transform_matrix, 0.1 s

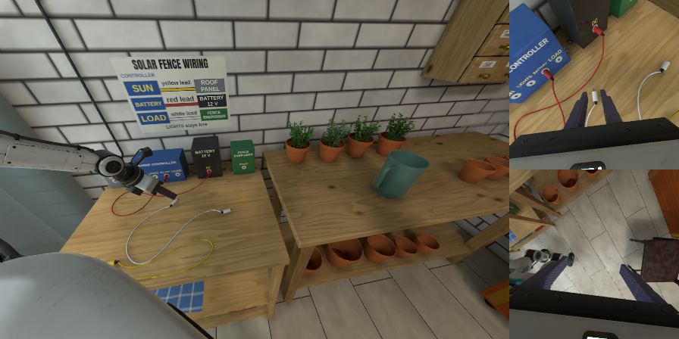R 340 -489 1122, 0 0 -100, 0 -100 0, 128. L 386 572 863, 46 3 -89, 6 -100 0, 31. Base. Head 30 38. Camera 145 43 1354, 69 39 -61, 50 -87 0
right matrix: 1.000 0.000 0.000 0.340 0.000 -1.000 -0.001 -0.489 0.000 0.001 -1.000 1.122; gripper: 0.128
left matrix: 0.885 0.060 0.461 0.386 0.053 -0.998 0.026 0.572 0.462 0.001 -0.887 0.863; gripper: 0.031
base: 0.000 0.000 0.000
head: 0.521 0.658

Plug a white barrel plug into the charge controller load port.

left matrix: 0.885 0.060 0.461 0.386 0.054 -0.998 0.027 0.572 0.462 0.001 -0.887 0.851
head: 0.519 0.659
